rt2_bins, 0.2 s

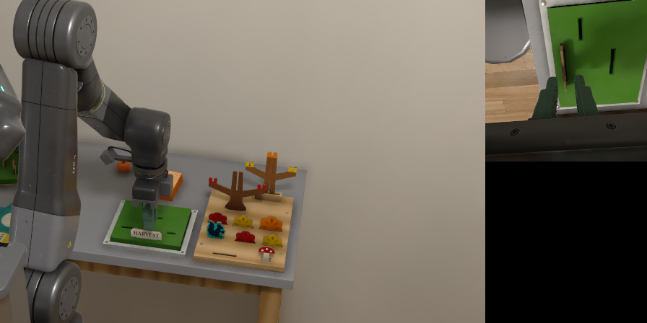R 405 -117 54, 0 0 -100, 100 -1 0, 20. Base. Camera -857 -395 1102, 82 6 -57, 12 -99 6

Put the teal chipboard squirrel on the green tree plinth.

0 134 100 146 128 127 128 208 128 128 128
